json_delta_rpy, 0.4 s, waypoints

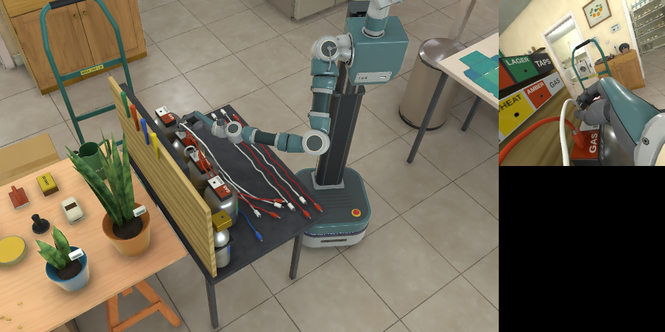R 134 -729 944, 17 -93 -32, -90 -27 33, 4, tips 16 37 125, 24 55 126, 6 56 126, -10 40 66, -22 39 59. Base. Camera 1501 -564 2334, -64 5 -77, 7 100 1

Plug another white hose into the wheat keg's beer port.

{"arm": {"position": {"x": -0.9, "y": -1.9, "z": -5.5}, "rotation": {"roll": 0.1, "pitch": 0.0, "yaw": 0.1}, "grip": 0.00, "thumb": {"thumb_x": 1.1, "thumb_y": 17.9, "thumb_z": -5.9}, "index": {"index_x": -1.9, "index_y": -10.3, "index_z": -3.4}, "middle": {"middle_x": -0.1, "middle_y": -7.1, "middle_z": -4.2}, "ring": {"ring_x": 0.0, "ring_y": 0.0, "ring_z": -2.0}, "little": {"little_x": 1.0, "little_y": 0.0, "little_z": -2.0}}, "base": {"forward": -0.1, "left": 0.0, "turn_left": 0.0}}
